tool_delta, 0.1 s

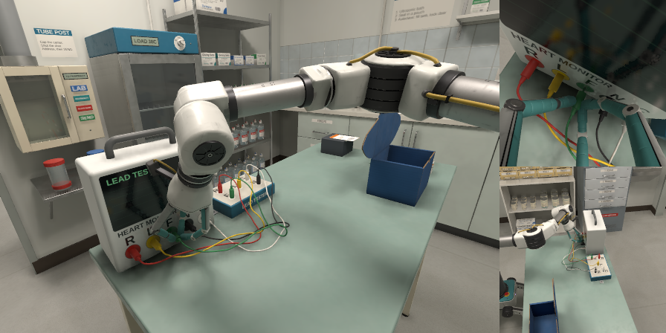R -169 340 468, -34 86 38, 74 0 67, 4, tips 0 -18 197, 3 1 199, -4 2 200. Base. Camera 387, -1 36 93, 100 4 0

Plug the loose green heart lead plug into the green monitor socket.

R502500501500500500547t500529489i461478474m541477474 B500500500
